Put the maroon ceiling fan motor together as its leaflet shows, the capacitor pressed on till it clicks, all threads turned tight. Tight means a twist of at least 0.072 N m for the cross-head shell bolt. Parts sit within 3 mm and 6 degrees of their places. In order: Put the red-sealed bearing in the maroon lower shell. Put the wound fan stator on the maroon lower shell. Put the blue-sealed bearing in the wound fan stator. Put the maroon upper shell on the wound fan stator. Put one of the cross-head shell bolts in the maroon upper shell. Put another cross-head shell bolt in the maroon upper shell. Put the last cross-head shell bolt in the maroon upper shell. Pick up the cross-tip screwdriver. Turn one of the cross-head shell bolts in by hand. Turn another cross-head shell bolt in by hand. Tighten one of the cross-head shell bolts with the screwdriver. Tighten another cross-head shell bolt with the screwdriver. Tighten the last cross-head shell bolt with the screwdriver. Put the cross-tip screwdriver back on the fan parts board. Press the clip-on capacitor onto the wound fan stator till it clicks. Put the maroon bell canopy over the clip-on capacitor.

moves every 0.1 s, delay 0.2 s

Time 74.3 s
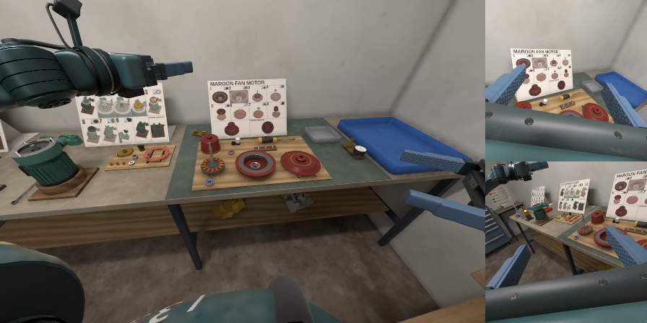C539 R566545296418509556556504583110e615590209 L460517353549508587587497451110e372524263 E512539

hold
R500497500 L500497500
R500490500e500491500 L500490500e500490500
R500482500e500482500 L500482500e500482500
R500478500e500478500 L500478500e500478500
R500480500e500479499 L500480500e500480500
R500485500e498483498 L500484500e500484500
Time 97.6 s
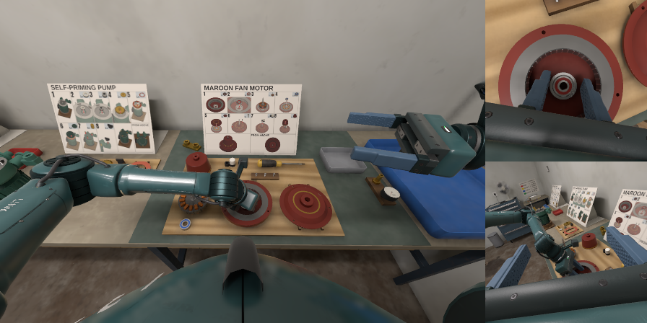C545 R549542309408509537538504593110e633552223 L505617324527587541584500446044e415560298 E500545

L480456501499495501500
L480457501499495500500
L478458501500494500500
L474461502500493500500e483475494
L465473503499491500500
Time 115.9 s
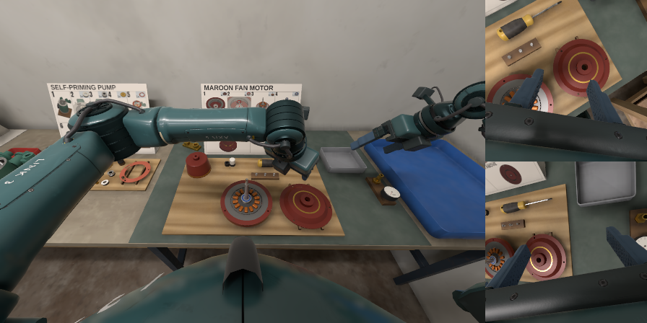C545 R594579340481589542598519505110e630555251 L541586323534588533570500429064e447542307 E500545

R511508505501516492500 L524542500501504499500
R509508505502516492500 L515549500501503499500
R508509504502516492500 L511547500500502499500
R507513503503514493500 L506530500
R506514503503512494500 L502511500
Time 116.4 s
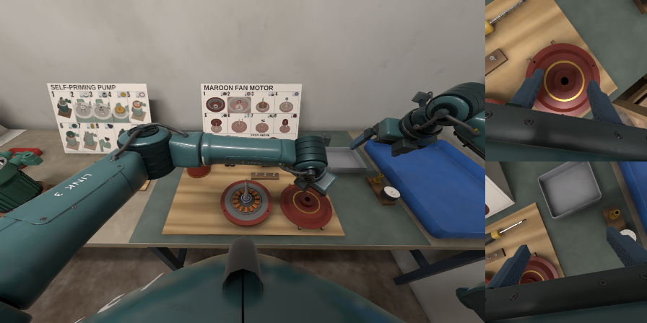C545 R599584343508589545597504475110e628557254 L554607323537588531565500424064e458553304 E500545

R503510501502507497500
hold
hold
hold
L501512500500501500500
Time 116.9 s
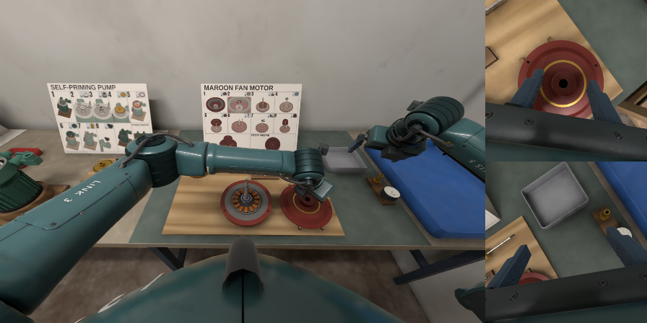C545 R601588344518587547593500464110e627559255 L554610323538587531565499424064e458555303 E500545

L501522500e503508497
L501524500e503508497
L500518500
L500512499
L500505499
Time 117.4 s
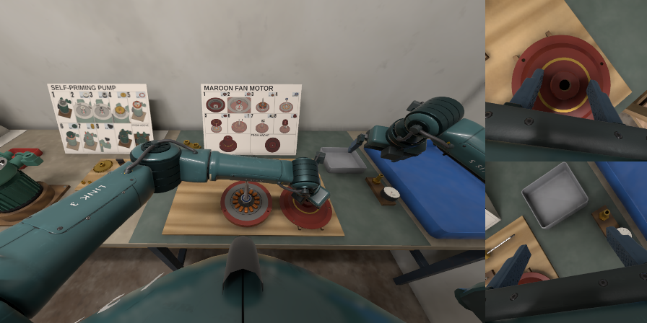C545 R601588344517587547594500465110e627559255 L555619323538587531564499423064e459558302 E500545

L500501500
hold
L500500500500500500468
L500500500
hold
hold
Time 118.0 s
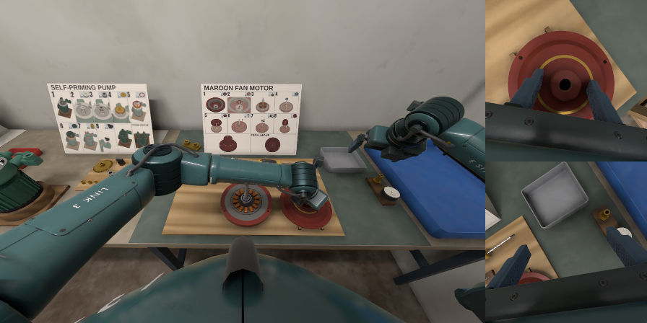C545 R601588344517587547594500465110e627559255 L555620323538587531564499423056e460559302 E500545

hold
hold
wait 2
L500488500
L499474500
L492459500500502500500
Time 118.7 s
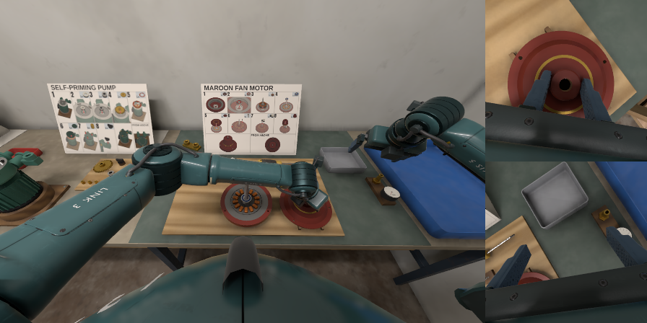C545 R601588344517587547594500465110e627559255 L554620323538587531564499423044e459558302 E500545

L482451500500504500500
L478447500500504499500
L478448500500504500500
L477449500500505500500
L473452500500506500500
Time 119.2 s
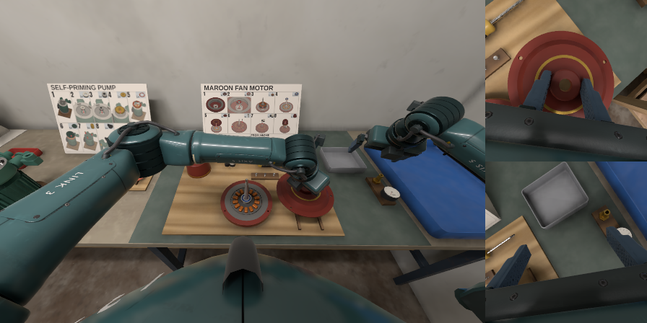C545 R601588344517587547594500465110e627559255 L547597323540587529560499420044e449546306 E500545

L463466500500507500500
L453482500500509500500
L447496501500511499500
L446503501500511499500
L447511500500510500500
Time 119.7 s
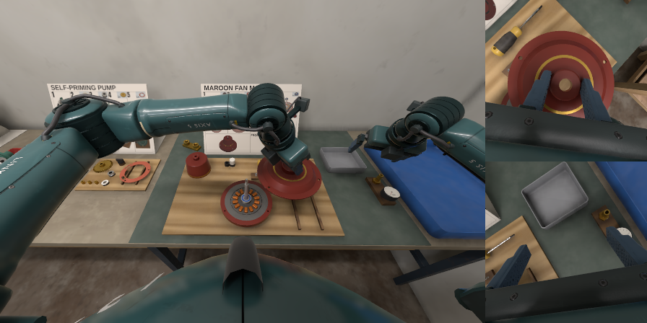C545 R601588344517587547594500465110e627559255 L527579323543587523548499412044e426540305 E500545

L451515500500510500500
L469511500
L489503500500502500500
hold
hold
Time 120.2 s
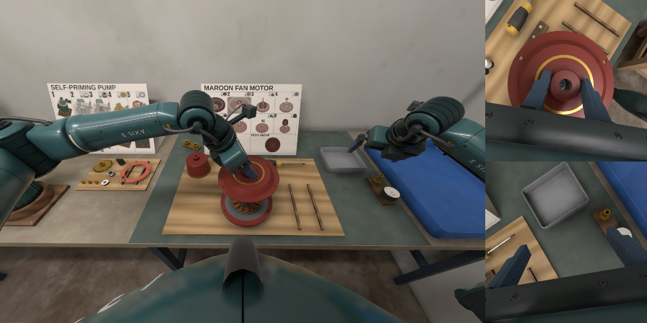C545 R601588344517587547594500465110e627559255 L505585323547587516534499406044e407544298 E500545

L500510500500500501500e500502500
L500520500e502506500
L500518500e500507499
L500512500e500506499
L499512500e500505499
